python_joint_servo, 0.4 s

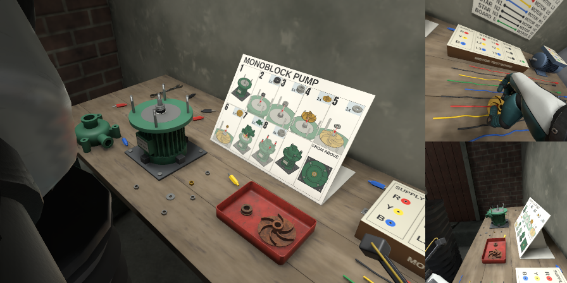R joints -40 58 104 6 -36 88, 311 -499 92, 11 13 -99, 77 -64 0, 21, tips 17 22 107, 17 72 108, 6 43 74, -10 40 66, -22 39 60. Torso joints 443. Base. Camera -20 -357 592, 70 43 -57, 51 -86 -1
arm.servo_j([-0.693, 1.019, 1.812, 0.112, -0.630, 1.542])
arm.gripper.move(0.021)
arm.move_thumb(0.017, 0.022, 0.107)
arm.move_index(0.017, 0.072, 0.108)
arm.move_middle(0.006, 0.043, 0.074)
arm.move_ring(-0.010, 0.040, 0.066)
arm.move_little(-0.022, 0.039, 0.060)
torso.move(0.443)
base.move(0.000, 0.000, 0.000)

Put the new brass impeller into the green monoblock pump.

arm.servo_j([-0.612, 0.918, 1.677, 0.066, -0.753, 1.712])
arm.move_thumb(0.016, 0.021, 0.107)
arm.move_index(0.017, 0.073, 0.108)
arm.move_middle(0.006, 0.043, 0.075)
arm.move_little(-0.021, 0.039, 0.060)
